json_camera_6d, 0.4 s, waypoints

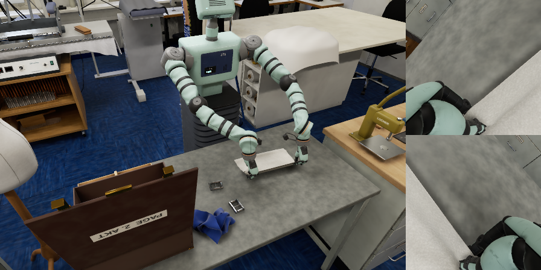R 225 192 1245, -13 53 84, 37 81 -45, 0, tips 14 38 104, 19 42 106, 3 38 105. L 470 139 1309, -13 53 84, -36 -81 45, 0, tips 13 -42 103, 19 -44 106, 4 -33 101. Base. Camera 935, -2 -80 -61
{"right": {"position": [0.225, 0.192, 1.245], "rotation": [0.920, -0.255, 0.296, 0.370, 0.811, -0.452], "gripper": 0.000, "thumb": [0.014, 0.038, 0.104], "index": [0.019, 0.042, 0.106], "middle": [0.003, 0.038, 0.105]}, "left": {"position": [0.470, 0.139, 1.309], "rotation": [-0.923, 0.244, -0.297, -0.362, -0.814, 0.454], "gripper": 0.000, "thumb": [0.013, -0.042, 0.103], "index": [0.019, -0.044, 0.106], "middle": [0.004, -0.033, 0.101]}, "base": [0.000, 0.000, 0.000]}

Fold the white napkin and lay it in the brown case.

{"right": {"position": [0.224, 0.193, 1.245], "rotation": [0.921, -0.245, 0.303, 0.367, 0.809, -0.460], "gripper": 0.031, "thumb": [0.013, 0.012, 0.105], "index": [0.019, 0.068, 0.106], "middle": [0.003, 0.069, 0.105]}, "left": {"position": [0.471, 0.138, 1.309], "rotation": [-0.923, 0.250, -0.293, -0.365, -0.809, 0.461], "gripper": 0.028, "thumb": [0.013, -0.014, 0.105], "index": [0.019, -0.068, 0.106], "middle": [0.003, -0.066, 0.106]}, "base": [0.000, 0.000, 0.000]}
